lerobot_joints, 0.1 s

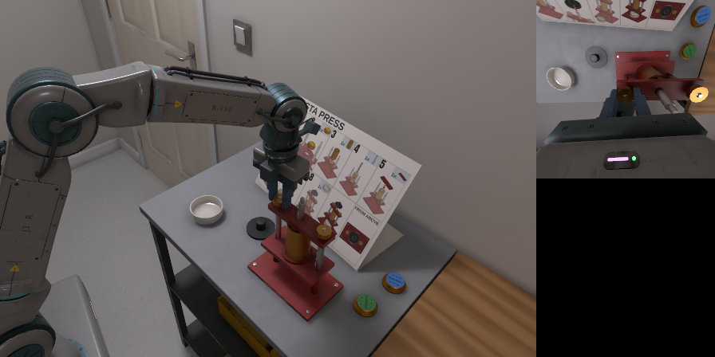R joints -17 25 -22 87 10 69 159, 593 11 1083, 3 1 -100, 24 -97 0, 27. Torso joints 506. Camera 240 -465 1641, 43 63 -65, 84 -55 2
{"j1.pos": -16.7, "j2.pos": 24.5, "j3.pos": -21.7, "j4.pos": 86.6, "j5.pos": 10.0, "j6.pos": 69.2, "j7.pos": 159.4, "grip.pos": 25, "t1.pos": 505.6}

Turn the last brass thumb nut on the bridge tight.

{"j1.pos": -16.7, "j2.pos": 24.5, "j3.pos": -21.8, "j4.pos": 86.7, "j5.pos": 10.0, "j6.pos": 69.2, "j7.pos": 159.7, "grip.pos": 37, "t1.pos": 505.6}
